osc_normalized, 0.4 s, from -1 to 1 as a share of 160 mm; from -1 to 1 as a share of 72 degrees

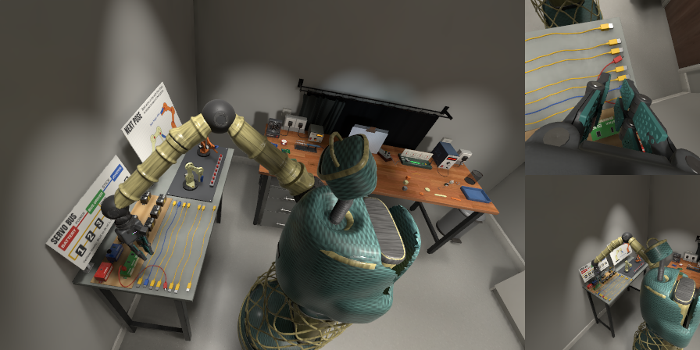R 731 22 157, -34 24 -91, 57 82 0, 18. Base. Camera 402 508 1140, -10 -71 -70, -99 -1 15

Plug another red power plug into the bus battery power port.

[-0.284, 0.070, -0.143, 0.306, 0.264, -0.356, 0.68, 0.000, 0.000, 0.000]
